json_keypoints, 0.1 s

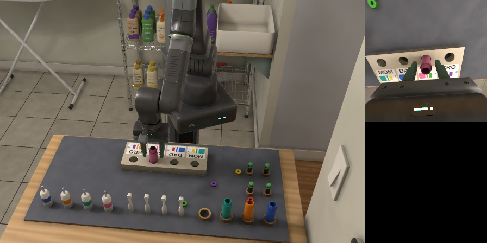R 352 -279 76, 0 1 -100, -43 -90 -1, 48. Base. Camera 1273 -495 1026, -72 25 -65, 33 94 0
{"arm": {"points": [352.4, -280.3, 195.9, 367.0, -248.8, 76.2, 337.9, -310.0, 75.7]}, "base": [0.0, 0.0, 0.000]}

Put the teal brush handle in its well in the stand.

{"arm": {"points": [368.8, -282.9, 199.5, 383.5, -251.5, 79.7, 354.3, -312.8, 79.3]}, "base": [0.1, -0.2, 0.000]}
